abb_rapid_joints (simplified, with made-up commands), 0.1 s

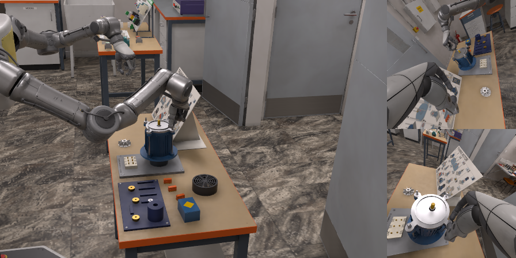R joints 55 17 -34 74 63 -81 -11, 706 -11 201, -24 -1 -97, 48 87 -12, 1, tips 18 38 122, 19 63 124, 7 48 70, -11 46 62. L joints 19 66 -6 123 83 -76 -10, 547 355 307, 1 0 -100, -62 78 0, 8, tips 17 -34 123, 18 -68 124, 7 -47 80, -11 -44 71. Torso joints 851. Base. Camera 412 -1610 963, 21 88 -43, 98 -22 4
T_ROB_R: MoveAbsJ [54.7,17.2,-34.2,73.8,63.4,-81.0,-11.1], v10, fine, tool0;
T_ROB_R: g_MoveTo 1.2;
T_ROB_R: Set_thumb [17.6,38.1,122.3];
T_ROB_R: Set_index [18.9,62.9,124.4];
T_ROB_R: Set_middle [7.3,48.2,69.8];
T_ROB_R: Set_ring [-11.2,45.7,61.9];
T_ROB_L: MoveAbsJ [18.8,65.6,-6.5,122.8,83.2,-75.7,-10.3], v10, fine, tool0;
T_ROB_L: g_MoveTo 7.5;
T_ROB_L: Set_thumb [16.9,-33.7,122.6];
T_ROB_L: Set_index [18.1,-67.9,123.6];
T_ROB_L: Set_middle [7.1,-46.9,79.8];
T_ROB_L: Set_ring [-10.7,-43.5,71.2];
Set_torso [851.3];
Set_base [0.0,0.0,0.0];

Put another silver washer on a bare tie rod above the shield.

T_ROB_R: MoveAbsJ [54.3,17.0,-34.4,73.6,63.2,-80.5,-11.3], v40, fine, tool0;
T_ROB_R: g_MoveTo 0.0;
T_ROB_R: Set_thumb [18.4,44.1,120.6];
T_ROB_R: Set_index [19.9,57.8,122.1];
T_ROB_R: Set_middle [7.3,48.3,69.8];
T_ROB_R: Set_ring [-11.1,45.8,61.8];
T_ROB_L: g_MoveTo 7.4;
T_ROB_L: Set_thumb [16.4,-33.7,122.5];
T_ROB_L: Set_index [17.8,-67.6,123.4];
T_ROB_L: Set_middle [6.8,-47.4,79.6];
T_ROB_L: Set_ring [-10.7,-43.5,71.3];
Set_base [0.1,0.0,0.0];
